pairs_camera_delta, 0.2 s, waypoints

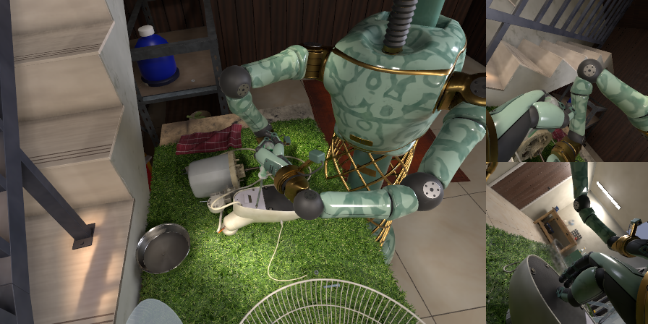R 128 86 805, 15 96 25, 36 18 -92, 6, tips 12 31 102, 18 50 105, 4 50 105. L 74 -56 683, 26 -62 74, 97 18 -19, 0, tips 30 -57 88, 16 -31 53, 5 -32 51. Camera 740, -10 -70 -71

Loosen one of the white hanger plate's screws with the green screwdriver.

R: position x=-1 y=+4 z=+5 rotation rx=+0.4 ry=-0.1 rz=+0.1 grip=+27 thumb thumb_x=-2 thumb_y=-26 thumb_z=+3 index index_x=+0 index_y=-1 index_z=+0 middle middle_x=+0 middle_y=+0 middle_z=+0 | L: position x=-17 y=+1 z=+5 rotation rx=+2.3 ry=-12.6 rz=-13.1 thumb thumb_x=-2 thumb_y=-5 thumb_z=-3 index index_x=+1 index_y=-3 index_z=-5 middle middle_x=+0 middle_y=-3 middle_z=-4
